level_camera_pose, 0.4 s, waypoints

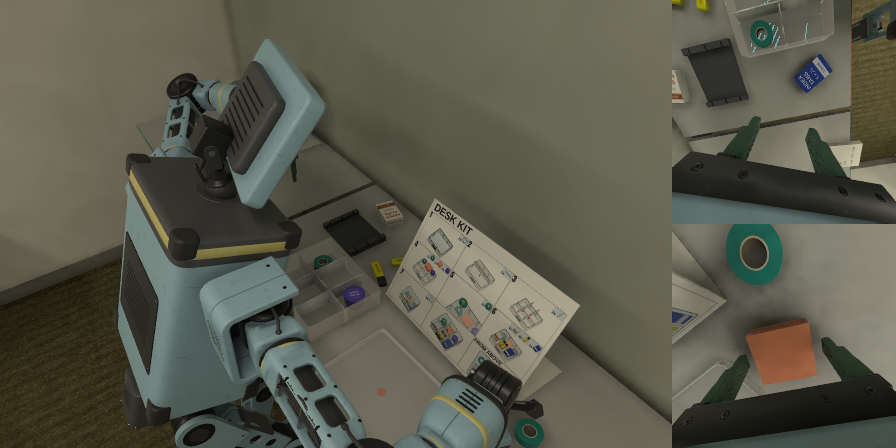R 226 982 460, -1 100 1, 20 1 -98, 100. L -204 778 1132, -1 100 0, -99 -1 -12, 63. Base. Camera 1012, -4 65 76, 100 6 0
R557745365499600501520501402100 L449695533499600500401499488063 B500500500

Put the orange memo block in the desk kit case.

R557745365500600500520500402055
